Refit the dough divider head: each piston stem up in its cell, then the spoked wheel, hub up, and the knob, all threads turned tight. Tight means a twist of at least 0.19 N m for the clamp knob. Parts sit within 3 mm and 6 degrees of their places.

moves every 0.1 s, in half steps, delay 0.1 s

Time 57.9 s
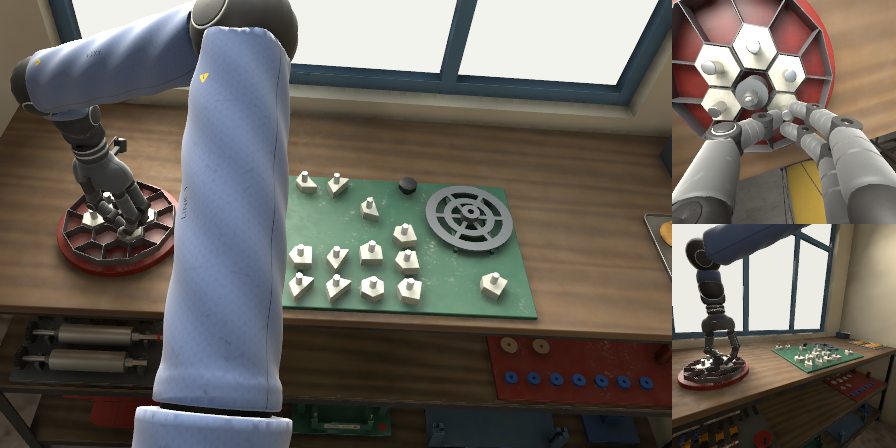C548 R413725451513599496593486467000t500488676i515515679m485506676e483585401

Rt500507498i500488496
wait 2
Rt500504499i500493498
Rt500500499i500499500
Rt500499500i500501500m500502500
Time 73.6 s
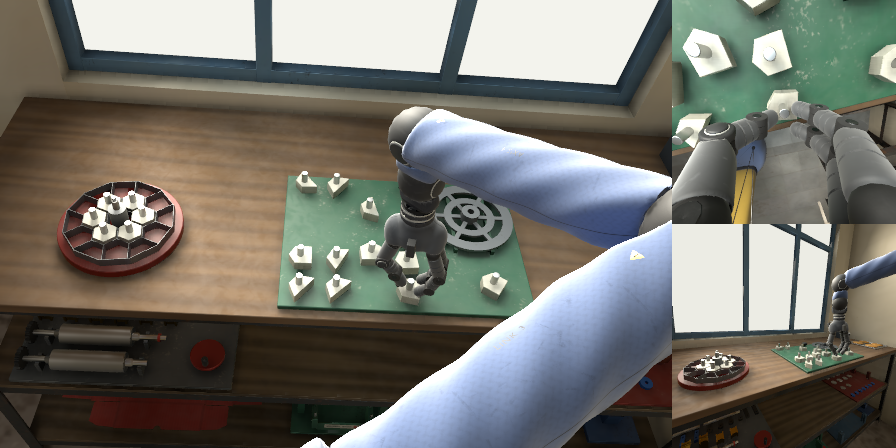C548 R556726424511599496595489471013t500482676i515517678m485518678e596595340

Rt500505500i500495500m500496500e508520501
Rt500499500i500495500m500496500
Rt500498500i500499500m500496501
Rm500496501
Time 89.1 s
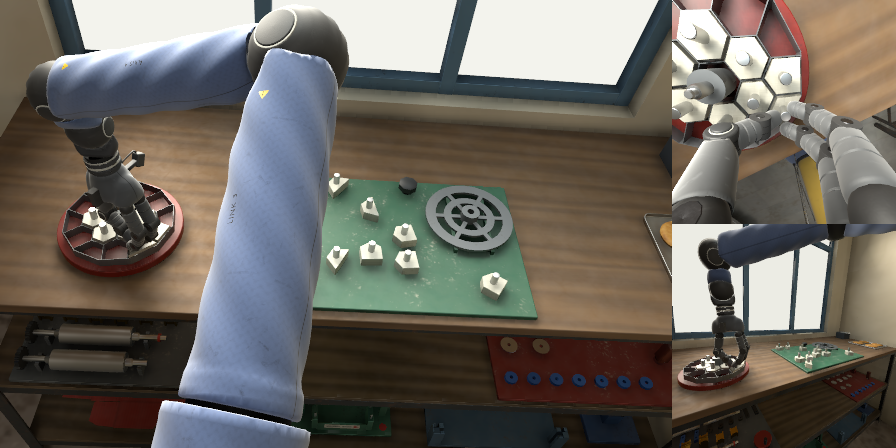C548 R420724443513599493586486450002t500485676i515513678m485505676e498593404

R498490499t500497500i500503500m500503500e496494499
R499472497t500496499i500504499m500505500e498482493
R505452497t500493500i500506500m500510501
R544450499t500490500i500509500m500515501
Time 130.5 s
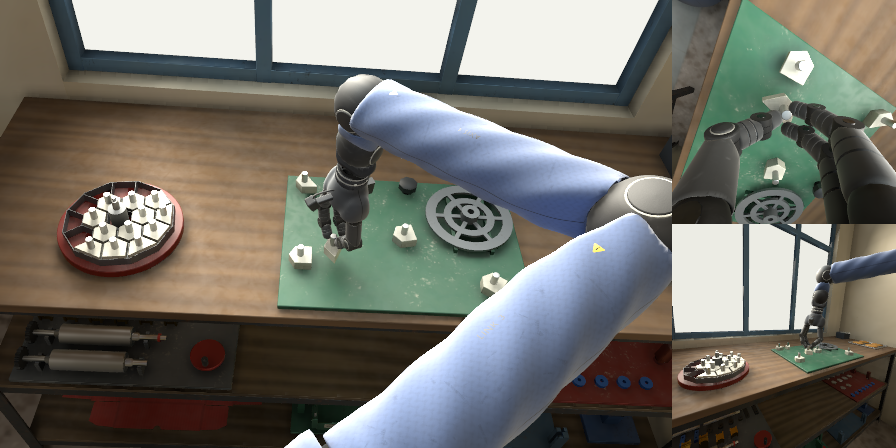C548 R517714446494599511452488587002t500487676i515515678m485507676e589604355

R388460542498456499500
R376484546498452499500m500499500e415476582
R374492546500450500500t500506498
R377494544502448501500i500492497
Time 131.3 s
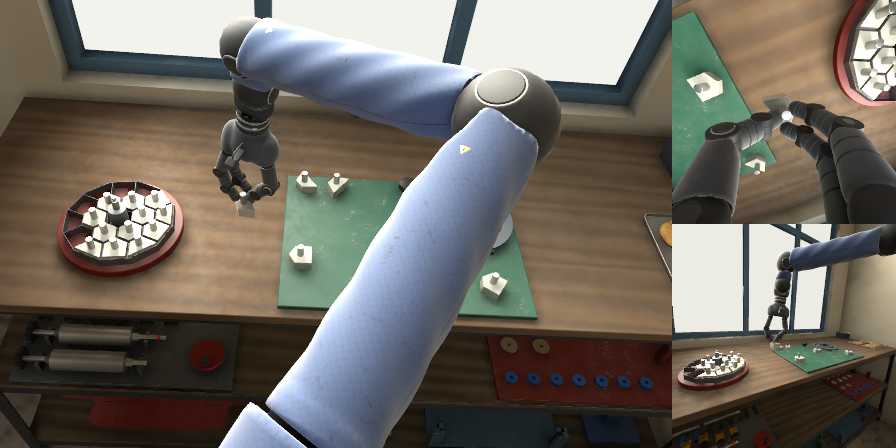C548 R467709465490599503406489532001t500487676i515515678m485505676e550596387

R376496546502446501500e380496560
R376498546502448501500e375498555
R374498546502450501500e368500550
R374500546502452501500e364504545
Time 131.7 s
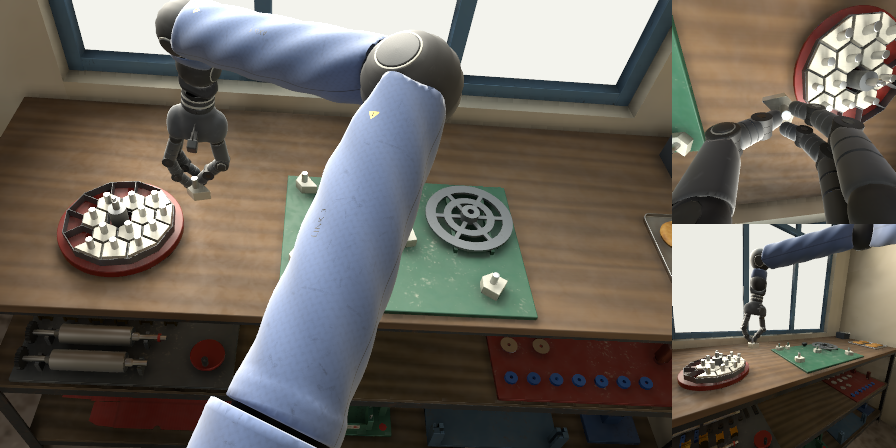C548 R441709476489599499401489495000t500487676i515515678m485505676e523594398

R377504544502454501500e359508539
R391514539502460501500e368518533
R410522532502468501500e389524525
R445532520502480501500
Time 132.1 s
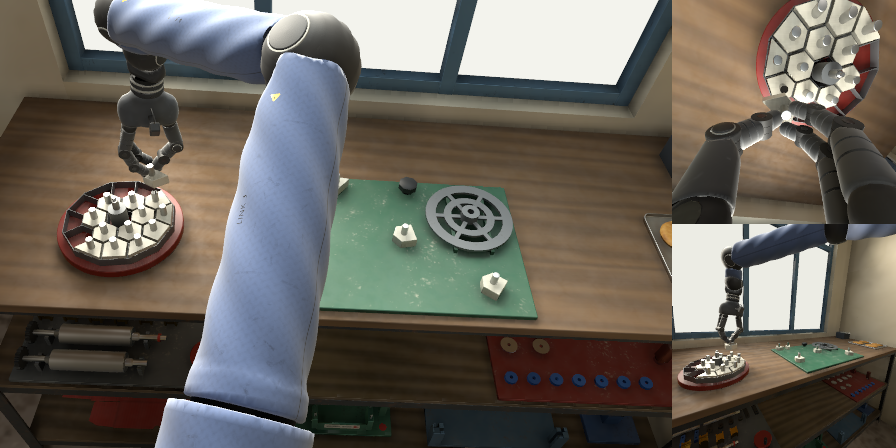C548 R418712484490599495407489466000t500487676i515515678m485505676e496596405

R476536509502490501500
R496526499
hold
R501496498502500501500
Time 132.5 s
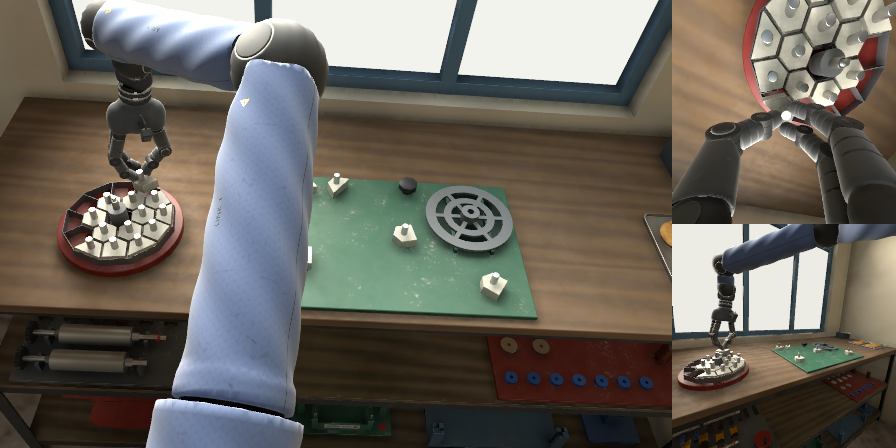C548 R415718485490599495408489461000t500487676i515515678m485505676e492599406

hold
hold
R499502497
R501506498498498499500
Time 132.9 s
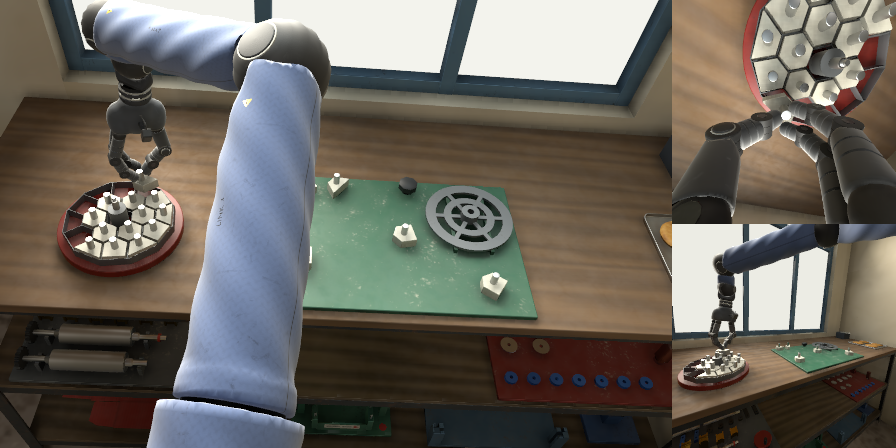C548 R415718485490599496409489461000t500487676i515515678m485505676e493599406

R501508498
R498510499
R499510497
R499510497i500491497
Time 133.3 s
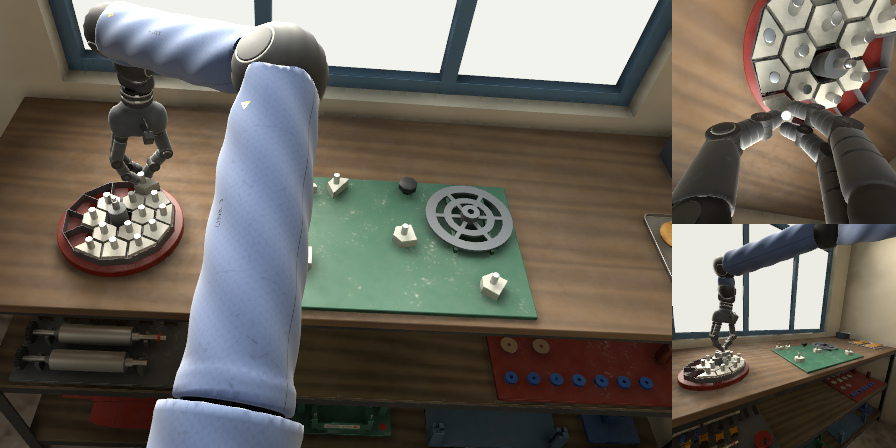C548 R415720485490599495409488460000t500487676i515515678m485505676e492601407

R499508497
R499510497
R499510497
R499510497
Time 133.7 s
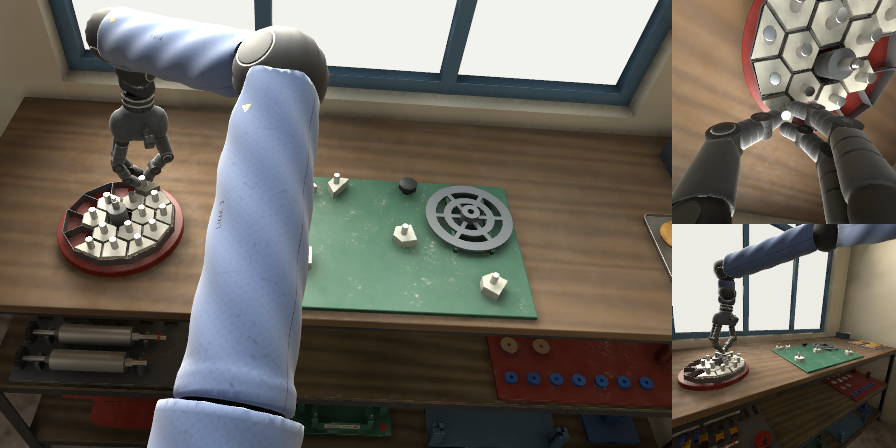C548 R415723485490599495409489460000t500487676i515515678m485505676e492603407

R498506499
R498506499
hold
hold
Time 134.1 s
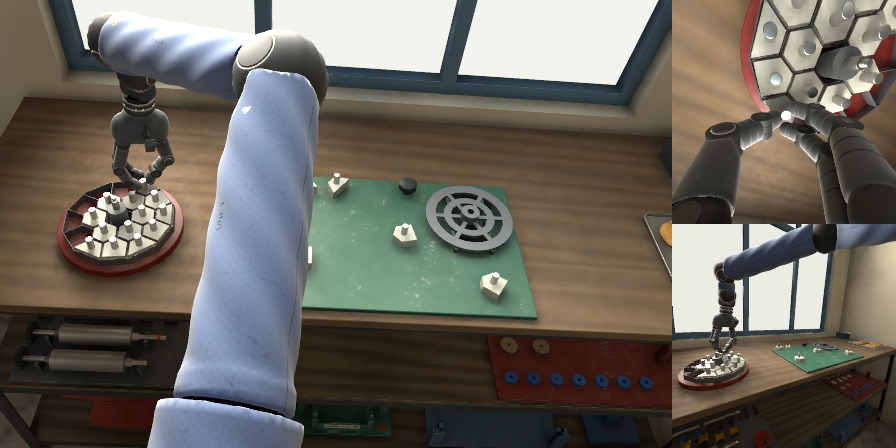C548 R415724485490599495409488461000t500487676i515515678m485505676e492604408

R499498497
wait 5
Rt500503499i500494498
R497496497t500501500i500499500
R497494497t500499500i500501500m500501500
R499490497t500497500i500503500m500503500
R498470499t500496499i500504499m500505500
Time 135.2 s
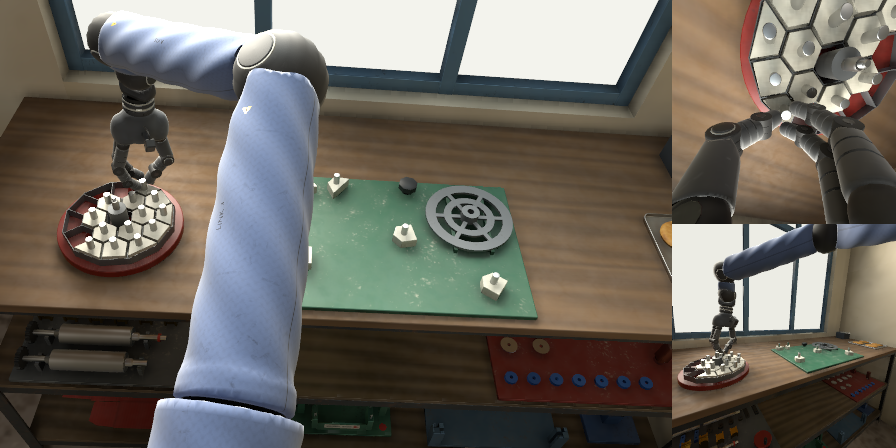C548 R415724485490599495409489461003t500485677i515517679m485505676e492603408

R506452500t500494500i500506500m500510501
R542450505500506500500t500490500i500510500m500516501
R582464512500512500500i500506500m500514501
R612478517500518500500i500502500m500510501
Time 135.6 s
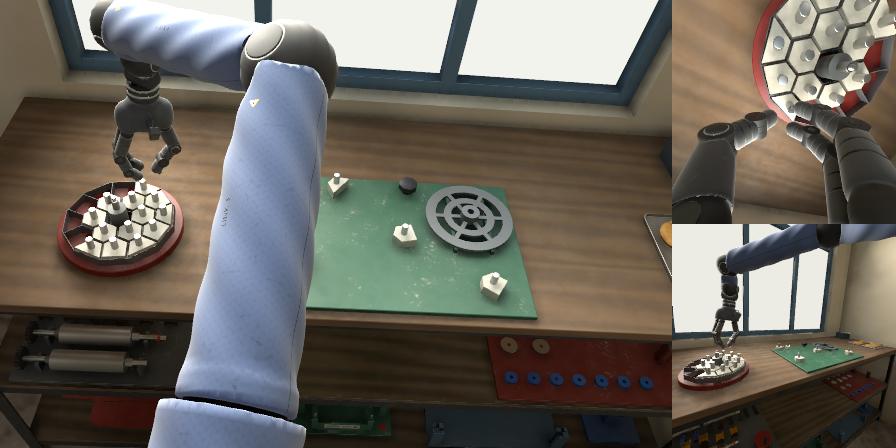C548 R424715487490599495407489464023t500476677i515525678m485519677e499599405

R620490519500520500500m500505501e573500488
R620496519500520500500i500499500e571504487
R620496519500520500500e568506486
R620496518501522498500
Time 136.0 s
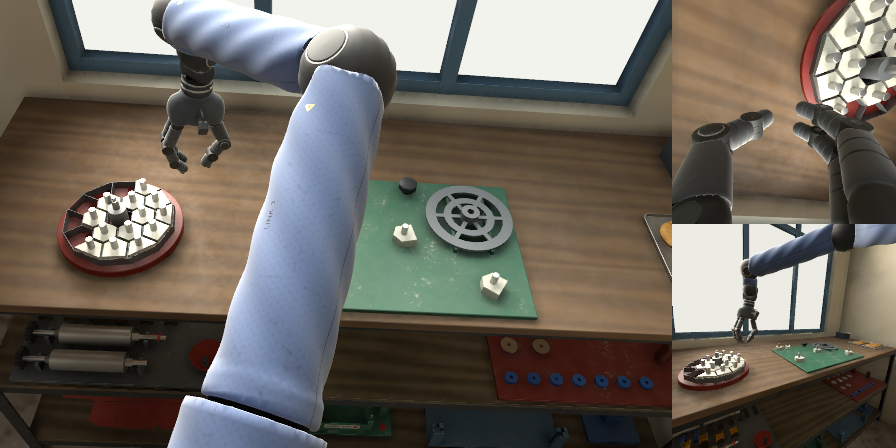C548 R449714491488599497403488478027t500474676i515524678m485524678e516598402

R622496518501524498500
R620498518501522498500
R620500518500522500500e553512485
R620500519500520500500
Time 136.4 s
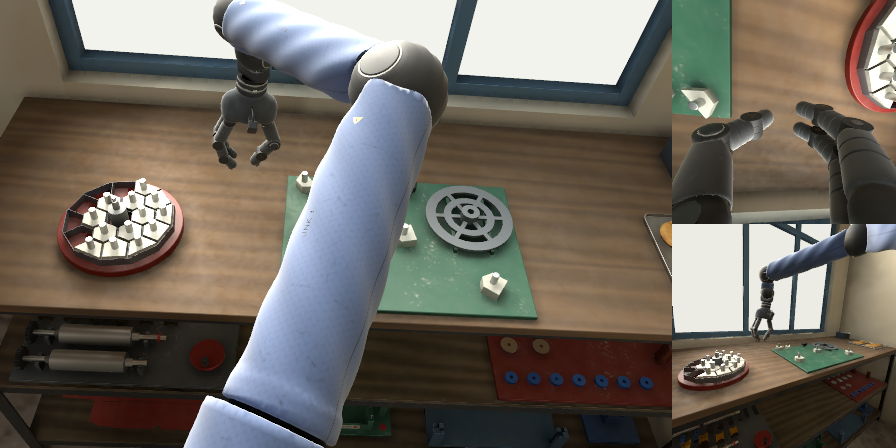C548 R475714495488599499401488494027t500474676i515524678m485524678e531599398

R618498519501520498500
R605504515501516498500
R587508511501514498500
R562516509501510498500
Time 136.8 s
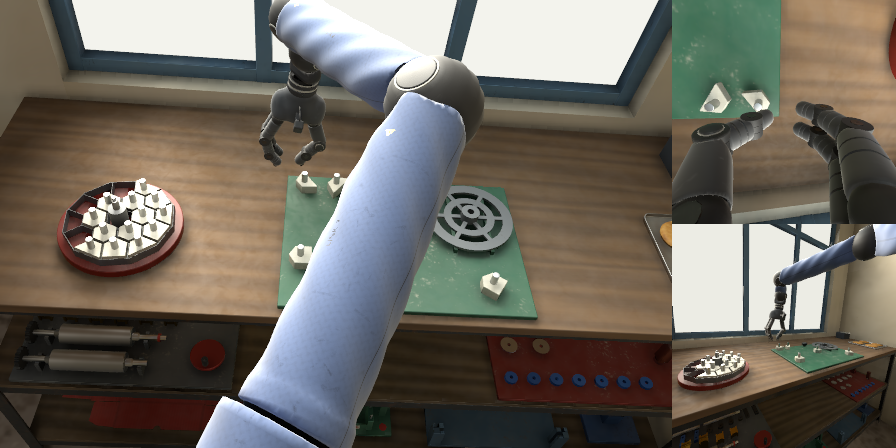C548 R498716499488599500401488506027t500474676i515524678m485524678e540602395

R536518505501506498500
R515512500
R503502499
hold
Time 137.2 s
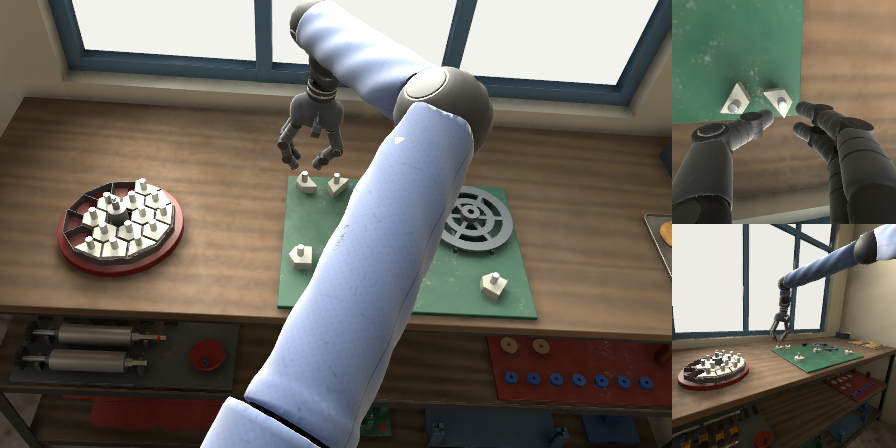C548 R503719500489599501401489509027t500474676i515524678m485524678e541604394

hold
R497510495t500505500i500494500m500495500
R496524494e499516504
R497532495
R497526497t500505500i500494500m500495500
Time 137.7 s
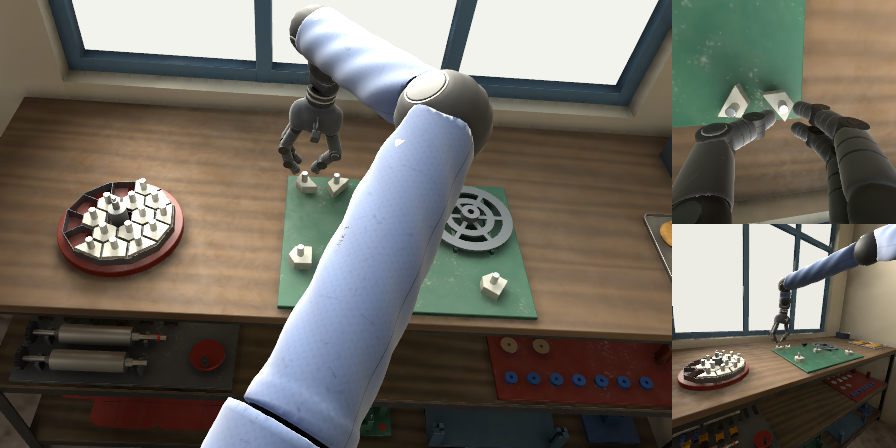C548 R503723500489599501401489509018t500479676i515519678m485520678e542606395

R499518497t500505500i500494500m500495500
R499508497i500494500
Rt500505500i500494499m500495500
R497498497t500505500i500499499m500495500
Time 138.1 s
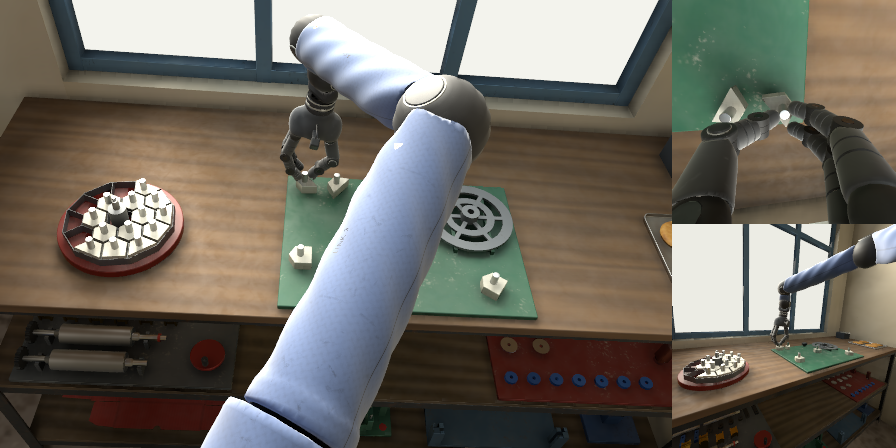C548 R503726500489599501401489509009t500483677i515514679m485515678e542608395

Rt500499500m500495500
Rt500499500m500495500
Rm500495500
Rt500504499i500498500m500499500
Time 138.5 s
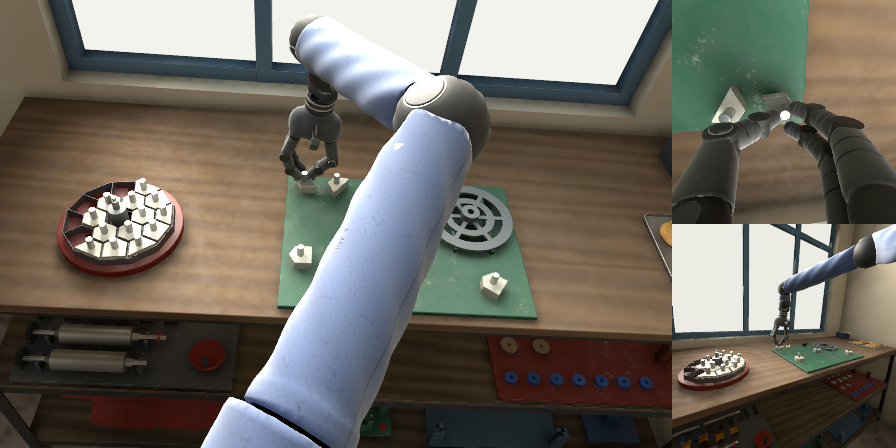C548 R503726499489599501401489509006t500483677i515515678m485509678e542608395

Rt500508498i500496499m500499499
Rt500510497i500494498m500497498
Ri500493497
R499494497i500491497
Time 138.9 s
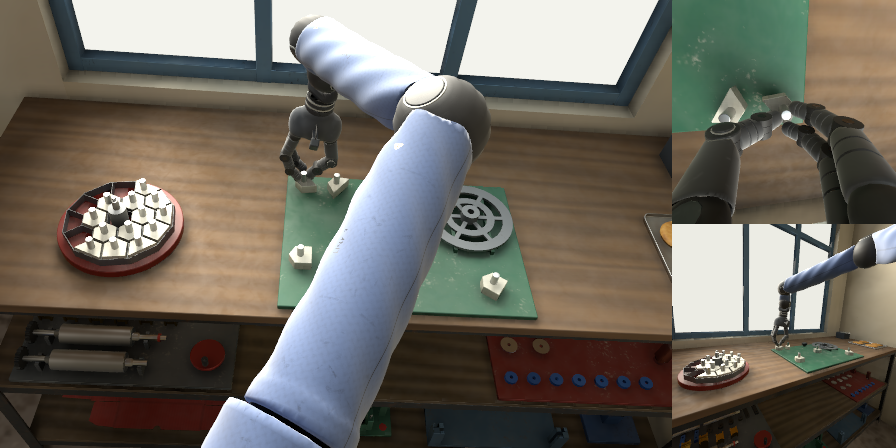C548 R503726499489599501401489509001t500487676i515516679m485506677e542608395

R499476497m500498499
R493452496502498501500
R471428493502488501500
R442418490500474500500
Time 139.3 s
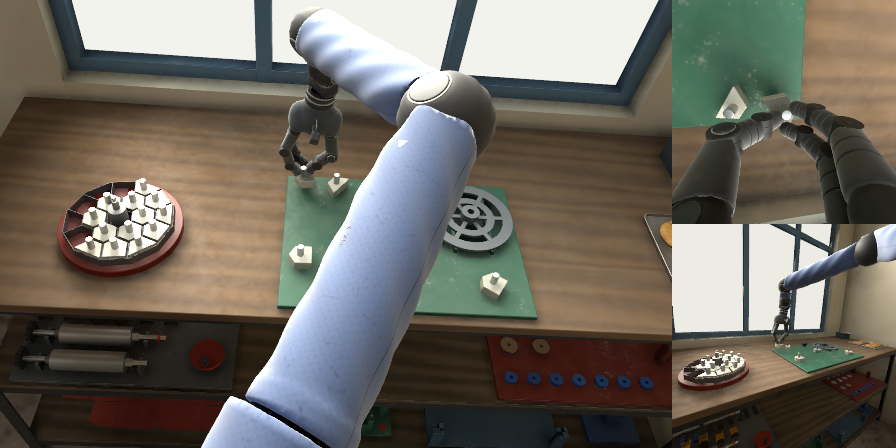C548 R501718499488599502401488506000t500487676i515515679m485505676e542603394

R406434485498462499500e434456515
R383460479498456499500e426466520
R371482477501454498500e421478525
R369492477500452500500e419486524
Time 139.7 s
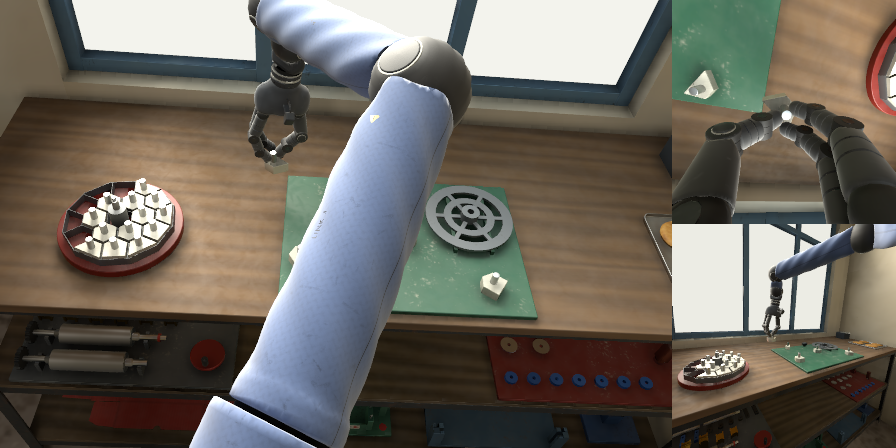C548 R479709495489599498403489476000t500487676i515515679m485505676e529594396

R369496477500450500500e412492526
R369496477500448500500e406490525
R369496477500446500500e400490523
R368496474500446500500e397492520
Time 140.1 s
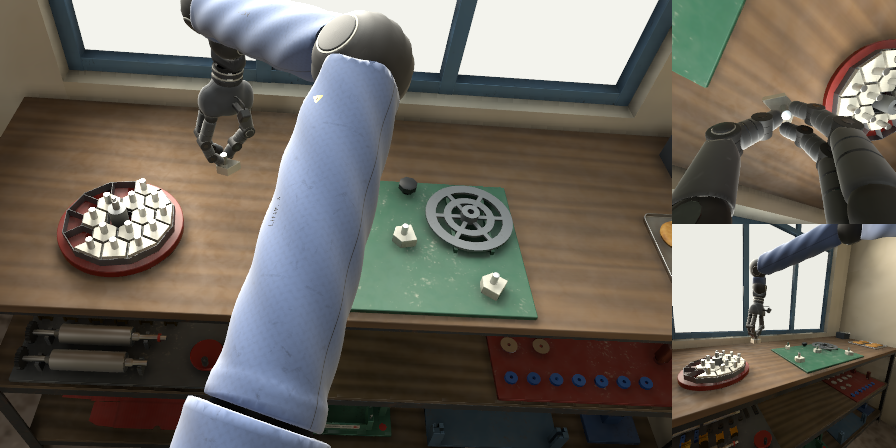C548 R452709491491599494419489442000t500487676i515515679m485505676e511590401

R369498477500448500500e394498516
R369498475499448502500e389498513
R369498477499448502500e384498509
R369496477500450500500
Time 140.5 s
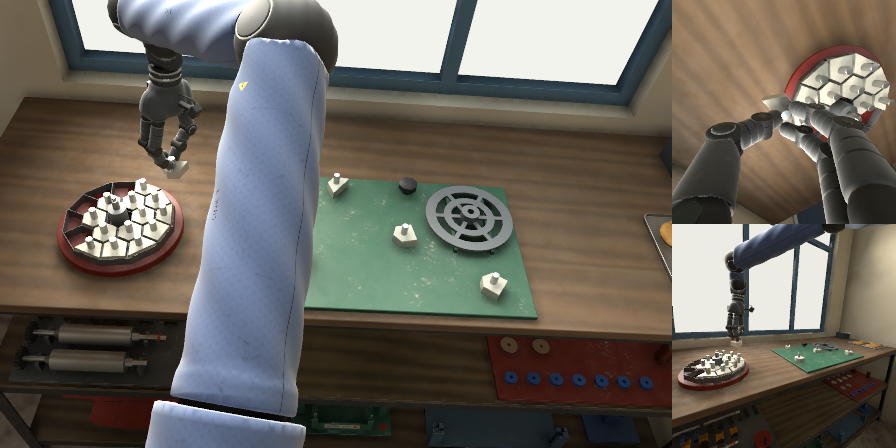C548 R424709486494599490447489416000t500487676i515515679m485505676e488588403

R367500476502452501500
R371506477502456501500e391530505
R387514479502462501500e404548511
R407524483500470500500e419554510
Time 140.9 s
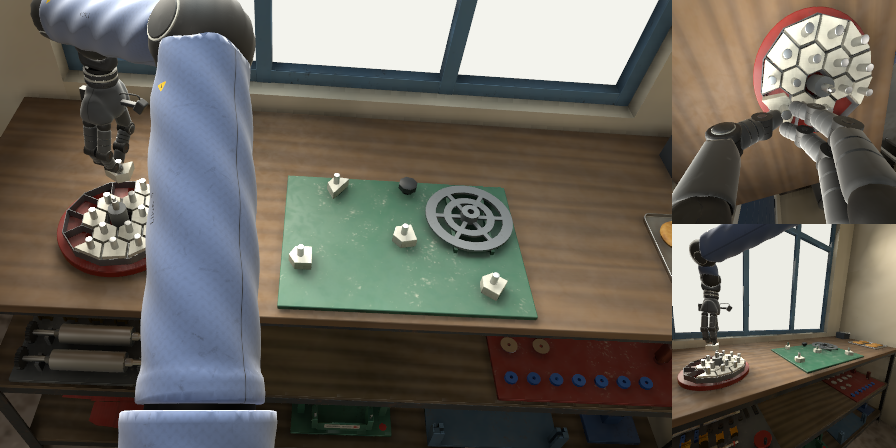C548 R398711482498599489476489403000t500487676i515515679m485505676e466591403

R441534487499480502500
R473538493499490502500
R495524496
R501506498502500501500
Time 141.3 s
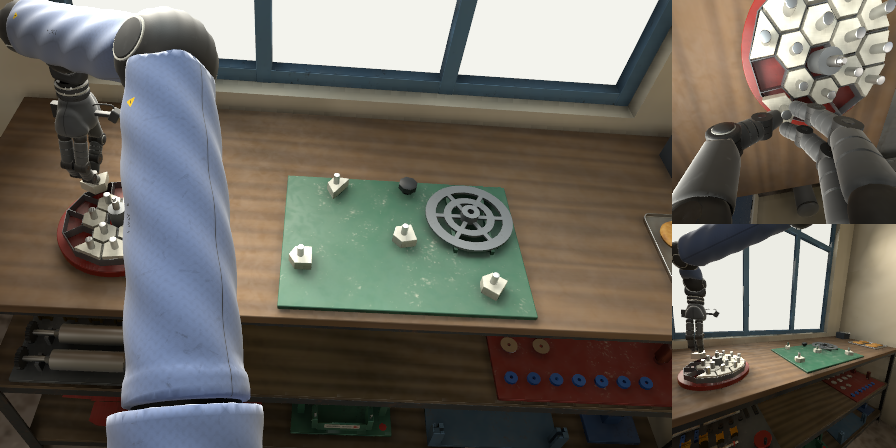C548 R390718481498599488486488402000t500487676i515515679m485505676e459598405

hold
hold
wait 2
R501498498
hold
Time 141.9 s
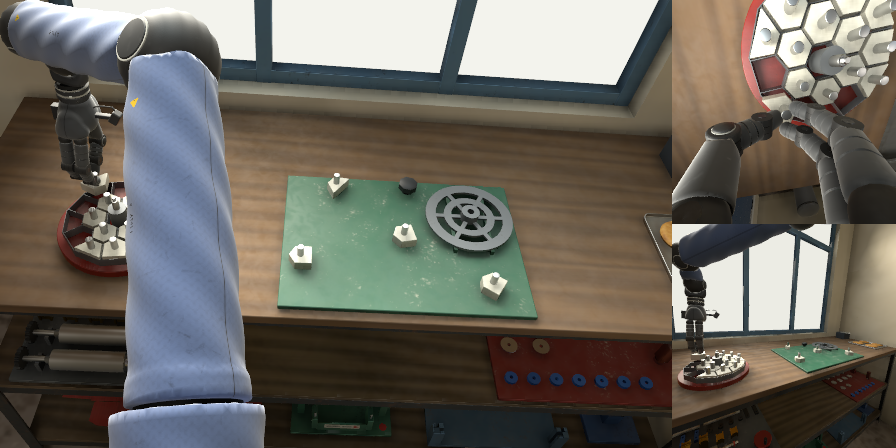C548 R390718481498599489486489402000t500487676i515515679m485505676e460597405

R501498496i500490496
hold
hold
hold
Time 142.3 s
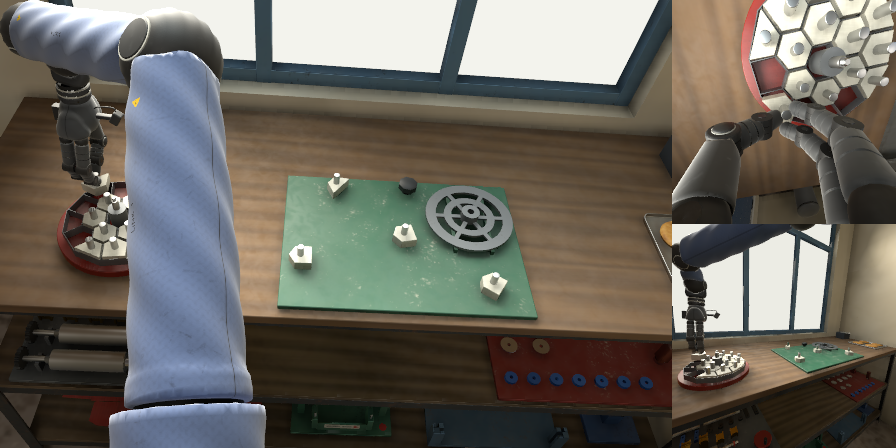C548 R391718481498599489486489402000t500487676i515515678m485505676e460597405

R500500500499496497500
R499504502495492496500e456526501
R499506504495490496500
R497508501496494499500
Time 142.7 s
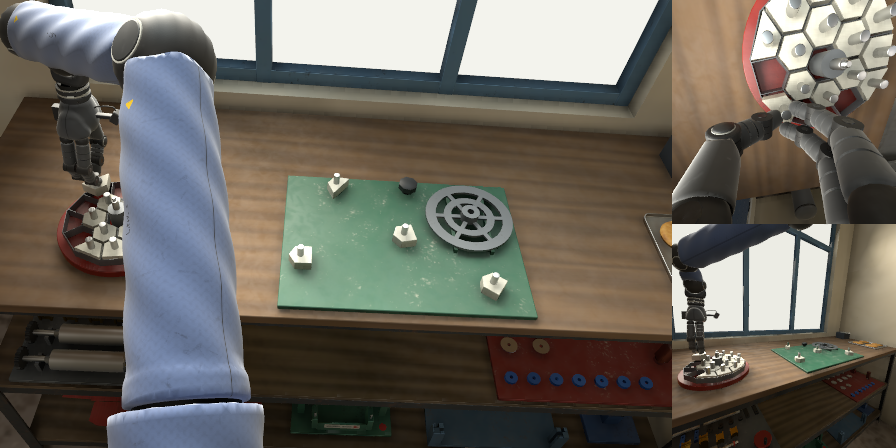C548 R391719481500599487489487401000t500487676i515515678m485505676e456600405

R499510497e490528505
R501510496e498528508
R503510499e498524506
R501508498
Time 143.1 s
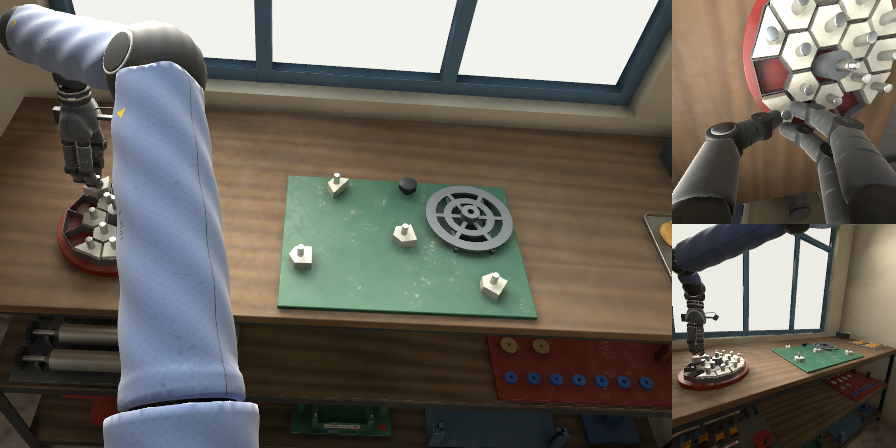C548 R391721481500599486491486401000t500487676i515515678m485505676e455603406

R499510497
R499508497
R499508497
R501508496
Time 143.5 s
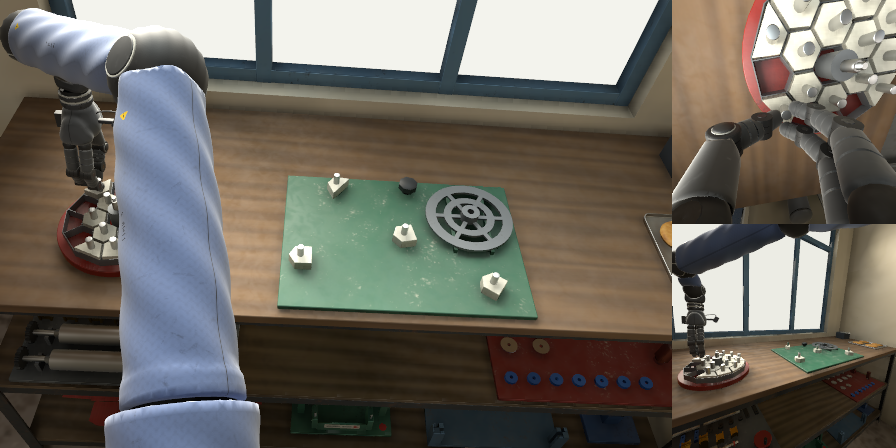C548 R391723481501599486491486401000t500487676i515515678m485505676e455605406

R501506498
hold
R499500497
hold
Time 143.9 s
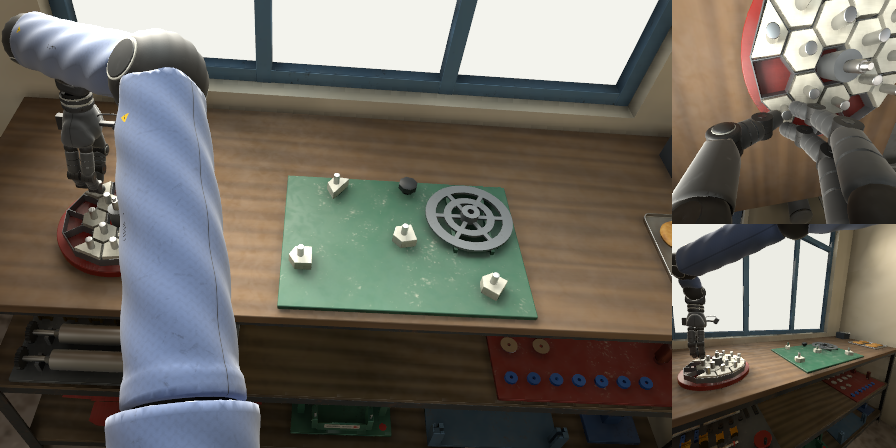C548 R391725481501599486491486401000t500488676i515515678m485505676e455605406

hold
R499498497t500503499i500494498
R499496497t500501500i500499500
Rt500499500i500501500m500502500
R501490498t500497500i500503500m500503500
R503468497t500496499i500504499m500505500
R513448494t500492500i500507500m500511501
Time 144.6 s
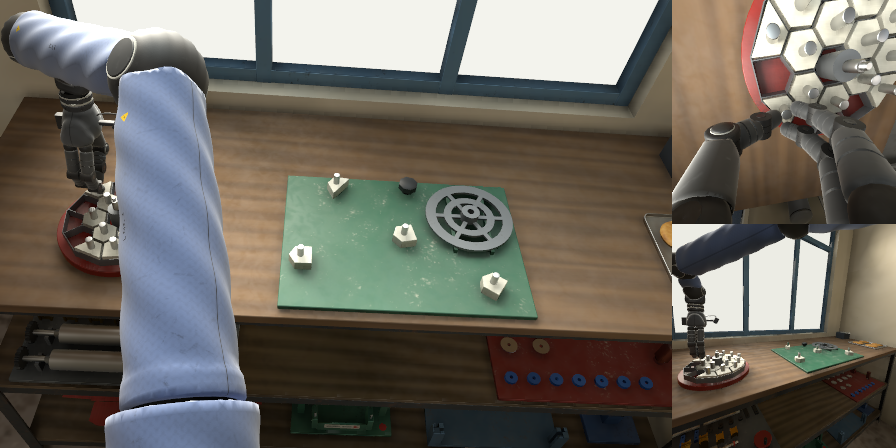C548 R391722481501599486491486401005t500485676i515518678m485507676e456603406

R552448483t500489500i500509500m500515502
R596464474500502500500i500505500m500514502
R627480469
R632490467
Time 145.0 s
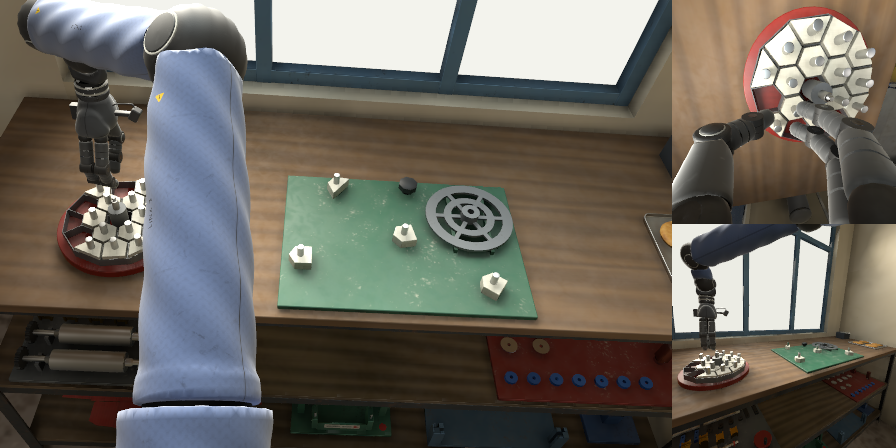C548 R408715477500599487490487401027t500475676i515525678m485522678e476594405

R633496465m500502500e628474488
R629498464500502500500e621478484
R631496466m500501500e618482479
R629496466e611488475
